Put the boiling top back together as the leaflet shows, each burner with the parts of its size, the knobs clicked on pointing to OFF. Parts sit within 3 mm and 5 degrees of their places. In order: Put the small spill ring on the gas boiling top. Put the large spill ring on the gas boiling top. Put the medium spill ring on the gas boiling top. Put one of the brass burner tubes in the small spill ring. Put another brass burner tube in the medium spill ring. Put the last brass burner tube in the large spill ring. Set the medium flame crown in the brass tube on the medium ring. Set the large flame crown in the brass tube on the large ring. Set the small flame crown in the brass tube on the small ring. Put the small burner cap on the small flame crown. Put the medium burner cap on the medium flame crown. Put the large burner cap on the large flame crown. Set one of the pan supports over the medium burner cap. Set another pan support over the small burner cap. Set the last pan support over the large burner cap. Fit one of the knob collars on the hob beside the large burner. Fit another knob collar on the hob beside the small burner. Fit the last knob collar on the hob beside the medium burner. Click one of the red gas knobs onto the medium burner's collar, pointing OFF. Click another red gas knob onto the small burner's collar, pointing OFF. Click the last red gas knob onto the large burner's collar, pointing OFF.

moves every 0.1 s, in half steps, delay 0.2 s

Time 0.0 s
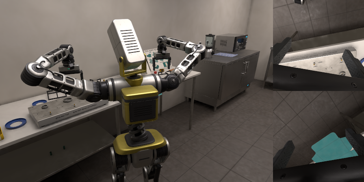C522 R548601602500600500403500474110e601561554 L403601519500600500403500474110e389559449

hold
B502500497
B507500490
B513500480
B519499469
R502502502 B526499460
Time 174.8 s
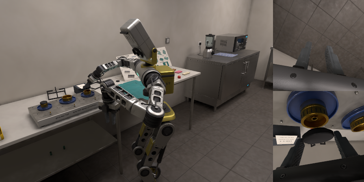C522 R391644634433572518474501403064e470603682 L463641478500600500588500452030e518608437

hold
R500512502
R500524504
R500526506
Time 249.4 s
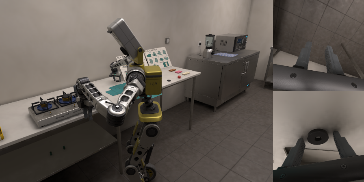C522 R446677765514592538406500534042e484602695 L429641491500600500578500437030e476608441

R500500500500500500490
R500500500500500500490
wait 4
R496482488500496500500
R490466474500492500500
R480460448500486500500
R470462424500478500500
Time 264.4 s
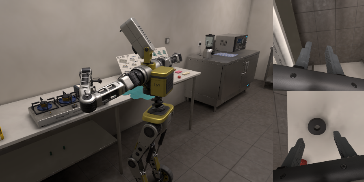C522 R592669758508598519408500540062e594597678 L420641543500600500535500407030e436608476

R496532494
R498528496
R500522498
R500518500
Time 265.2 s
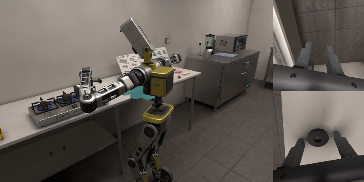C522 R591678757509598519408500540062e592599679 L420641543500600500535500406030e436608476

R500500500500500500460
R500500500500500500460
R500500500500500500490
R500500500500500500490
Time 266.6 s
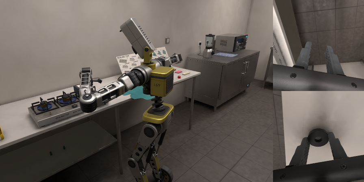C522 R586673756508598519408500540041e595597677 L420641543500600500535500407030e436608476

R400470471
R398472471500500502500
R396472471
R398474471
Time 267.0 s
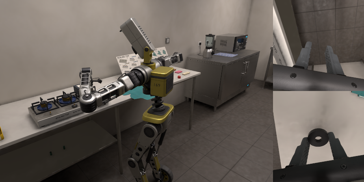C522 R565665750509598519408500540041e594596678 L420641543500600500535500407030e436608476

R400474471
R398472473
R398472471
R398472471
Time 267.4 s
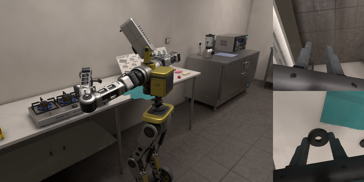C522 R545660744508598519408500540041e590596681 L420641543500600500535500406030e436608476

R398472473
R398472471
R398472471e432494528 Le500502500
R398472471e426490526
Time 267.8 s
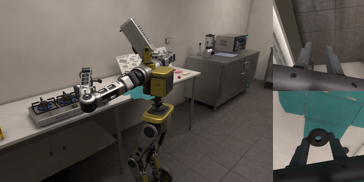C522 R520653737508598519408500540041e575597690 L420641543500600500535500406030e436608476

R398472471e422492522
R400474471e416492517
R400472473e416488511
R410474475
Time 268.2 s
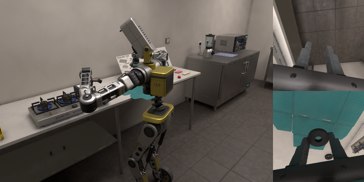C522 R497647730508598519408500540041e557595694 L420641543500600500535500406030e436609476

R424480478
R444484484
R464490490
R484496496
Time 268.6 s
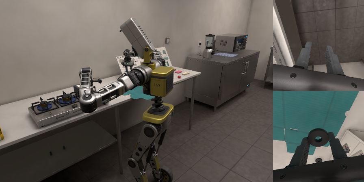C522 R478641725508598519408500540041e542593695 L420641543500600500535500406030e436609476

R496498500
hold
hold
hold
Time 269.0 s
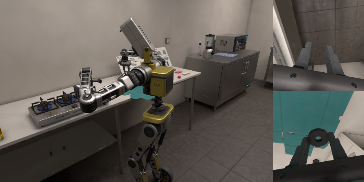C522 R475640724508598519408500540041e540592695 L420641543500600500535500406030e436609476

B500500505
B500500512
B500500520
R498500498 B500500528
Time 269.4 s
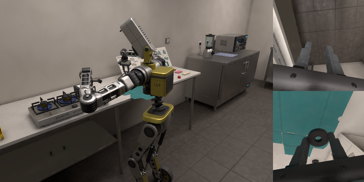C522 R473640723508598519408500538041e538592695 L421641541500600500537500407030e437609474

L500500498 B500500536
B500500544
R498500500 B500500551
B500500557
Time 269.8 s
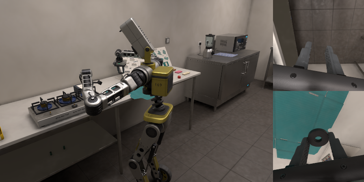C522 R456640716506598520404500528041e524592695 L424641529500600500547500412030e448608465

B500500562
B500500567
B500500571
R500500498 B500500575
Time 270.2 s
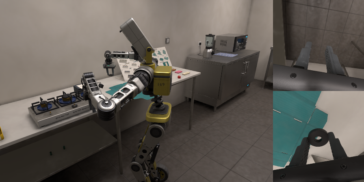C522 R428640699502598521400500509041e499592692 L433641510500600500563500422030e469608451

L502500498 B500500578
B500500580
B500500580
B500500580
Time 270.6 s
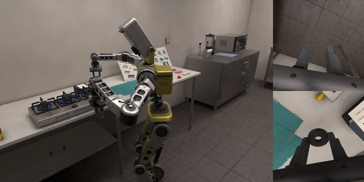C522 R399640671497598521401500485041e470592681 L450641488500600500580500439030e499608440

B500500579
B500500578
B500500575
B500500572
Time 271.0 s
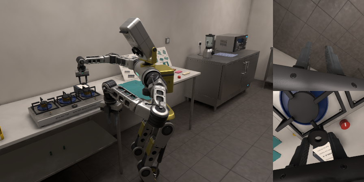C522 R378641636492598519408500461041e444592663 L471641471500600500592500461030e531608436

B500500567
B500500562
L498500500 B500500557
B500500551
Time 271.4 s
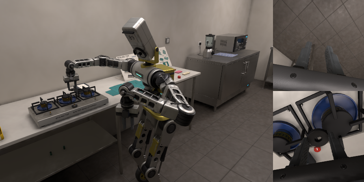C522 R366640603488598517418500443041e425592643 L493641461500600500598500481030e558608439

R500500502 B500500544
B500500536
B500500529
R500500502 L498500502 B500500521
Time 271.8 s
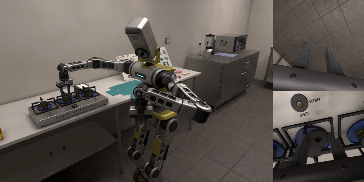C522 R363640582486598516426500433041e417592630 L506641457500600500600500494030e572608443

B500500512
R500500502
hold
hold
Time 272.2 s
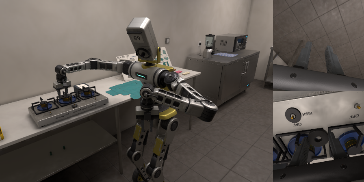C522 R363640573485598515430500429041e413592623 L512641456500600500600500499030e580608446

R500500500
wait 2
R488502486500484500500
R474502470500468500500
R462504454500452500500
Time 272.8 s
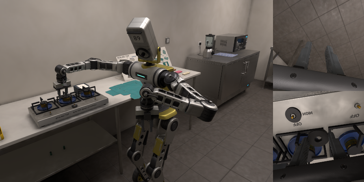C522 R362640573485598514431500428041e413592622 L512641456500600500600500499030e580608446

R454506444500440500500
R450506440500434502500
R450508442500436502500
R458510448500444500500
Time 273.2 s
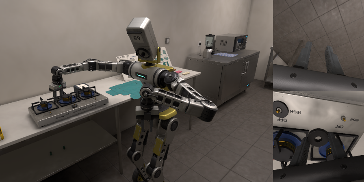C522 R353642562481598507464500407041e411593611 L512641456500600500600500499030e580608446

R466512458500452500500
R476514470500468502500
R486514482500482502500
R494510494
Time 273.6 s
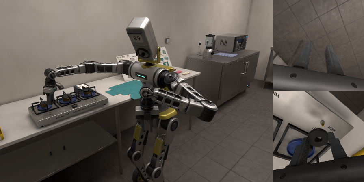C522 R345644552480598499503500400041e410594599 L512641456500600500600500499030e580609446

hold
R500500500500500500500
hold
R500504500
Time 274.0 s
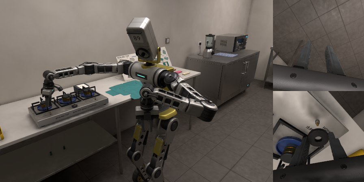C522 R344646550479598498509500400041e410595597 L512641456500600500600500499030e580608446

R498522500
R498540500
R498548498
R500544500
R500534500
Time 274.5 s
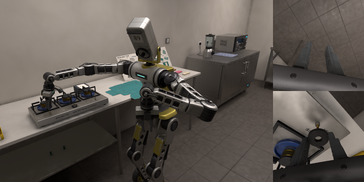C522 R343650550479598498509500400041e411597597 L512641456500600500600500499030e580608446

R500524500
R500520500
R500520500
R500518500
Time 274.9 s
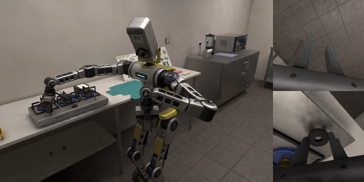C522 R343658550479598498509500400041e411600596 L512641456500600500600500499030e580608446

R500518500
hold
hold
hold
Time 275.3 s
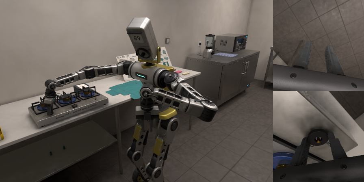C522 R343662550479598498509500400040e411602596 L512641456500600500600500499030e580608446

R500504500500498500518
hold
hold
hold
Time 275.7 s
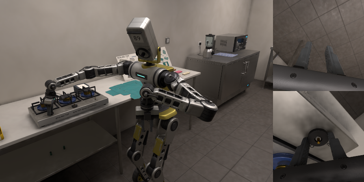C522 R343663550479598498509500400058e411602596 L512641456500600500600500499030e580609446

R498496500
R500476500
R502456504500502500500
R508454522500504498500
